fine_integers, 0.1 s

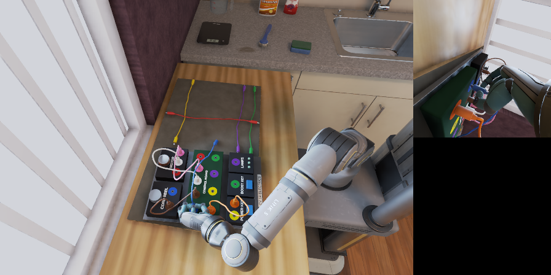R 528 242 965, 14 -84 -52, 99 14 4, 1, tips 15 29 90, 15 47 91, 6 38 53. Base. Camera 448 507 1623, 9 -61 -79, -99 -14 -1
52767,24233,96513,14795,16675,-7828,91,1465,2877,8976,1549,4686,9142,558,3768,5286,0,0,0

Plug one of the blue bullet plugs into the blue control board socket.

52619,24210,95788,14769,16701,-7886,0,1857,4927,7682,2057,2670,7629,560,3771,5279,-3,1,0
